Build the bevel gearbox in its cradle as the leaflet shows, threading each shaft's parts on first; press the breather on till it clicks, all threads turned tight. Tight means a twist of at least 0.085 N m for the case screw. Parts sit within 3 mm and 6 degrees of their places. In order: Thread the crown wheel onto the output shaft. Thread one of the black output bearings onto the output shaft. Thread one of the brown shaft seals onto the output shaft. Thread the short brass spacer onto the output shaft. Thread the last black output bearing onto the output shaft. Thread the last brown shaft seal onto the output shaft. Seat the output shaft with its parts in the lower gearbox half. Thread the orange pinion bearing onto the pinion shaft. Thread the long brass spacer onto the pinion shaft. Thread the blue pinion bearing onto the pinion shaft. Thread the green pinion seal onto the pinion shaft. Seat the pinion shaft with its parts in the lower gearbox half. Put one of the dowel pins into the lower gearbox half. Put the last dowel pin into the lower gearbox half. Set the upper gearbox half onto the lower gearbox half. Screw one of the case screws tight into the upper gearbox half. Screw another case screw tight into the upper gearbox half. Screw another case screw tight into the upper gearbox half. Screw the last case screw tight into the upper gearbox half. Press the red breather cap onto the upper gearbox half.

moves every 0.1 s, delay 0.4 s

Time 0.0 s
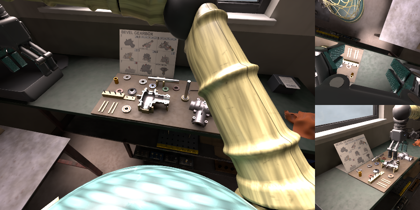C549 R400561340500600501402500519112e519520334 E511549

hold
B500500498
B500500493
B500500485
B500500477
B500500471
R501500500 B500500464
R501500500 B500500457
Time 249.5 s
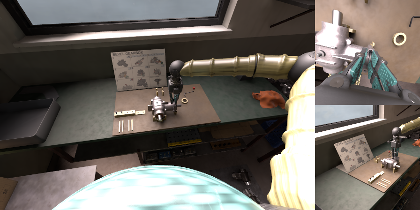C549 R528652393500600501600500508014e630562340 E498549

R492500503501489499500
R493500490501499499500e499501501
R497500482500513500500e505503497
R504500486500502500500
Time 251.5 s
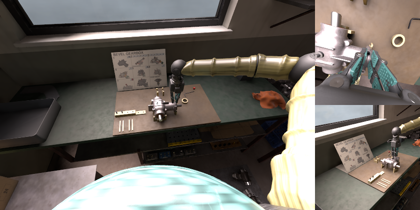C549 R529652396499600500600501508013e631563340 E498549

R510500493499488500500
R506500507499498500500e504505498
R499500517499512500500
R498501512500497500500
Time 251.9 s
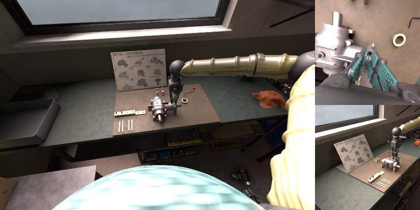C549 R528652393500600502600500507013e630562340 E498549

R500501502501474500500
R502500497501463500500
R503500499501463500500
R501500501500477499500
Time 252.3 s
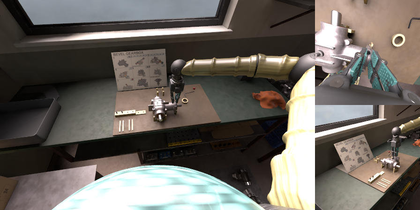C549 R530652396499600500599501510014e632563340 E498549

R500500501500492499500
R499500500
hold
hold
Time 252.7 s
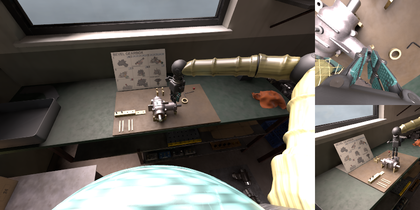C549 R530652396499600501582500557013e632562340 E498549

hold
R500500500
R500500500500500500487
hold
R500500500
hold
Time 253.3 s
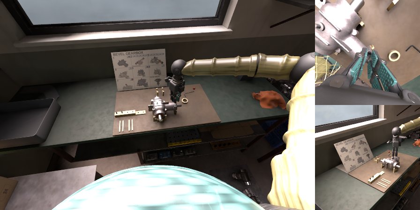C549 R530652396500600501580500560013e632562340 E498549

hold
hold
R497500499500519500500e501503500
R496500498500536500500
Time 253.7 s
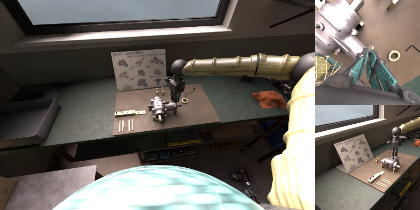C549 R531652396500600501580500560008e632562340 E498549

R497500498500526500500
hold
hold
hold
R497500500500520500500
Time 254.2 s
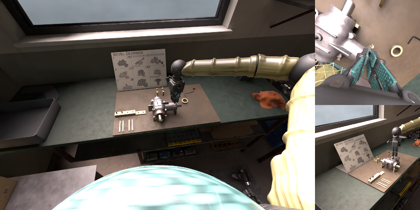C549 R530653395500600501593500536008e631563340 E498549

R495500499500536500500
R497500500500526500500e499502501
hold
R500501500
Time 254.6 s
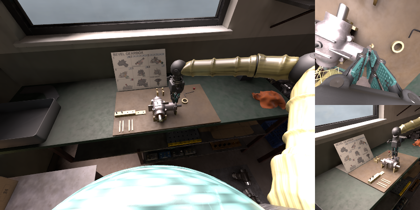C549 R529653395500600501596500529008e631563340 E498549

hold
R500501500500500500510
R500501500500500500506
hold
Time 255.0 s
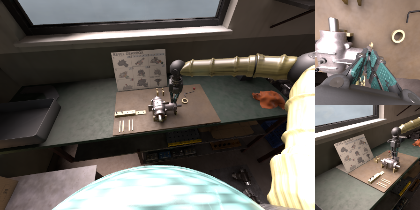C549 R528653395500600501600500495009e631563341 E498549

hold
hold
R499500500500500500500
hold
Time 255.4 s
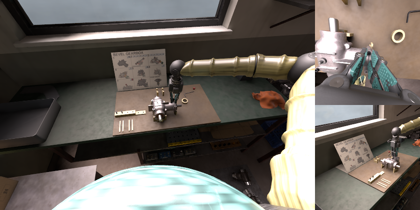C549 R528653395500600501600500494015e631563341 E498549

hold
R499493500500499500500
R495486499500497500500
R481482496500488500500
R467483492500477500500
R456487491500470500500
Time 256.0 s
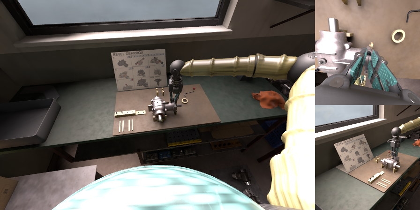C549 R528652395500600501600500494015e630563341 E498549

R451490491500467500503e465498520
R449493491500466500500e464502520
R449495492500466500504
R448497492500466501500
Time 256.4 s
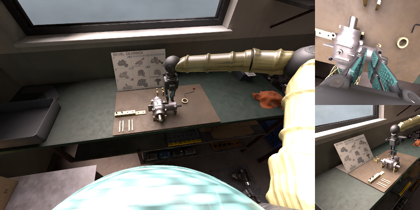C549 R518645393500600501598500519015e626559343 E498549

R448500492500466501500
R448504493500466500500
R448508494500465500500
R448514495500465501503e453516514
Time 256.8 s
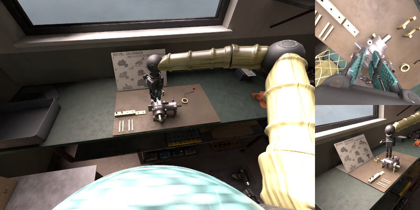C549 R495642389500600500575500566019e609559352 E498549

R448519495500466501500e453520512
R450524495500466501500
R453526496501467501500
R462523497501473501500
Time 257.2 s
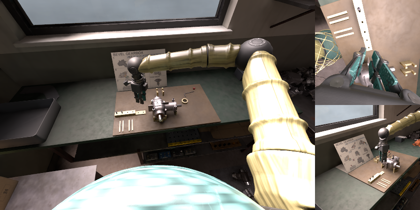C549 R473645387500600500531500595021e589560360 E498549

R473517498501481501500
R487509499501490501500
R497502500
hold
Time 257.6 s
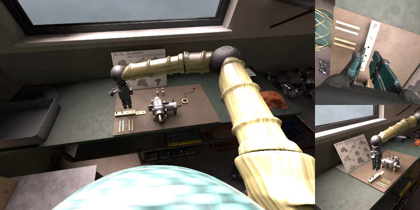C549 R451655385500600499481501598022e568569364 E498549

hold
R500505500500501500497
R500510500500500500496
R500514500500500500500
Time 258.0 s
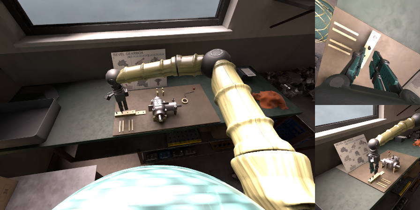C549 R446659384500600500468500595022e560572365 E498549

R500515501
R500512500
R500508500
hold
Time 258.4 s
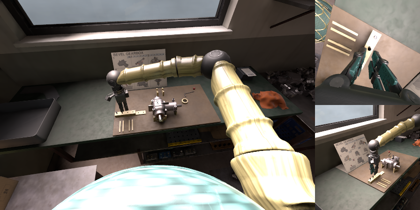C549 R446662385500600500468500595018e560573365 E498549

hold
R500500499500500500482
hold
hold
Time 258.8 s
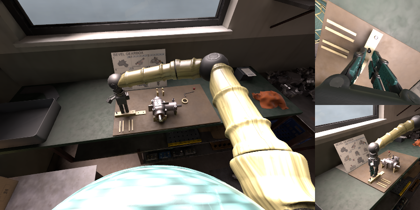C549 R446667385500600500469500595018e560576365 E498549

hold
R500499500
hold
hold
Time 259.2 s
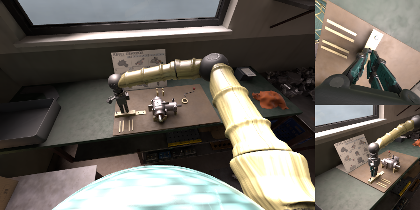C549 R446667385500600500469500595009e560576365 E498549

R500500500
hold
R500499500
R500494500
R500487500
R501479500500499500500
R503475501500496500500e507489501
R509479505500488500500e511492499
R517485509500479500500e515494499
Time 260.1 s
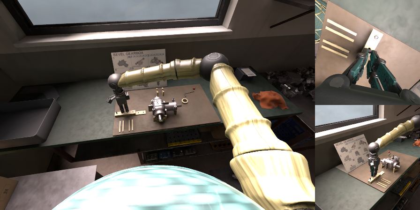C549 R446666385500600500469500595008e560575365 E498549

R522490511500472500500
R522489512500469500500
R522492511499469500500
R522491511500469500500
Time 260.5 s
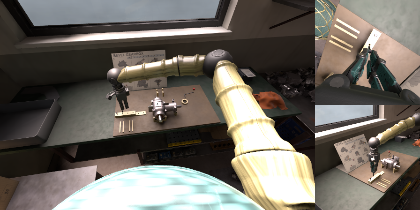C549 R448657386499600500460499592008e563571365 E498549

R522491511500469500500
R522491510500469500500
R521491509500469500500
R521491509500469500500e520499496
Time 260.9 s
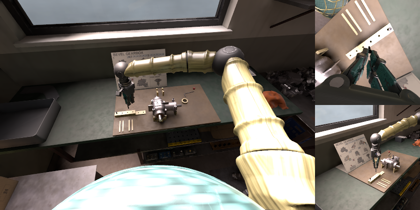C549 R458651391499600500424500565008e572569364 E498549

R521491508500468500500e519500496
R522491508500468500500e517497496
R521491507500469500500e516497496
R521491506500469500500e518497495
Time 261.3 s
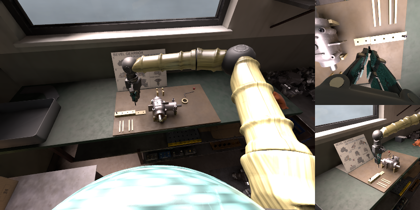C549 R467648395499600500403499523008e581567362 E498549

R521491505500469500500e517497495
R521491505500470500500e519498494
R517493503500475500500
R512495502500482500500
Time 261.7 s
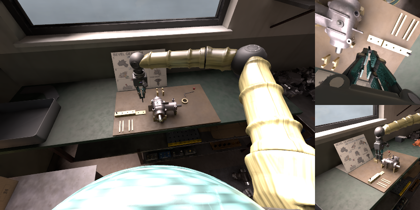C549 R477644399499600500403499474008e589566360 E498549

R506497501500491499500
hold
hold
R502504499
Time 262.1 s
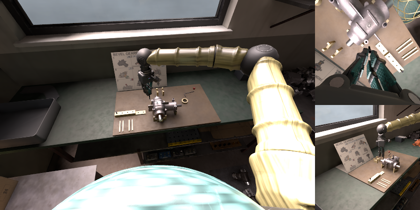C549 R486640401499600500424499435008e597565358 E498549

R504507497
R504509497
R502509498
R500508499
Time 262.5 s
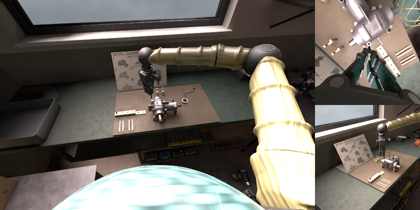C549 R488639401500600500429500429008e598564357 E498549

R499505500
R499502500
hold
hold
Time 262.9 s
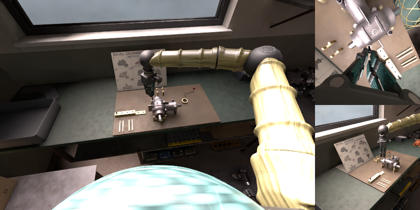C549 R489643400500600500429500430008e599566357 E498549

R500507499
R500513500
R500516500
R500514500
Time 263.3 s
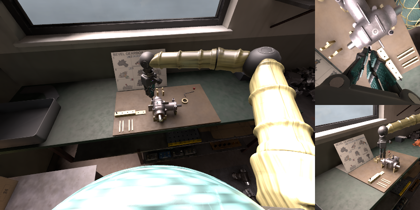C549 R489644400500600500429500430008e599567357 E498549

R500511500
R500507500501500501510
R500503500501500501507
R500500500
